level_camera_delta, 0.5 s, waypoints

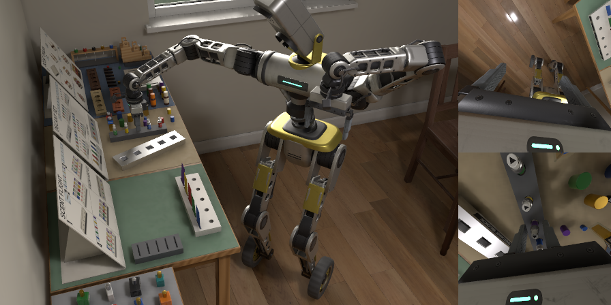R -385 1165 1756, 0 100 0, -30 0 95, 32. L 293 825 1227, 0 100 0, -85 0 53, 110. Base. Camera 2015, 0 60 80, 100 0 0

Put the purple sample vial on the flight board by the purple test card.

R500500500500500500468 L500500500 B500500500
